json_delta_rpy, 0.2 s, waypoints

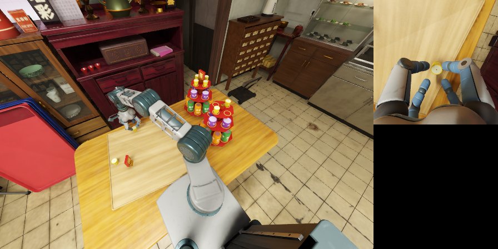R 699 169 828, -1 0 -100, 86 -52 -1, 46, tips 0 -33 158, 33 0 157, 0 32 158, -33 0 158. Base. Camera 6 125 1545, 54 -32 -78, -51 -86 0

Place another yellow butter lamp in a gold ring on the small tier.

{"arm": {"position": {"x": 2.4, "y": -0.1, "z": -8.1}, "rotation": {"roll": 0.2, "pitch": -0.5, "yaw": 0.0}, "thumb": {"thumb_x": 0.0, "thumb_y": -0.1, "thumb_z": 0.0}, "index": {"index_x": -0.2, "index_y": 0.0, "index_z": 0.0}, "middle": {"middle_x": 0.0, "middle_y": 0.1, "middle_z": -0.1}, "ring": {"ring_x": -0.1, "ring_y": 0.0, "ring_z": 0.0}}, "base": {"forward": 0.3, "left": 0.0, "turn_left": 0.0}}
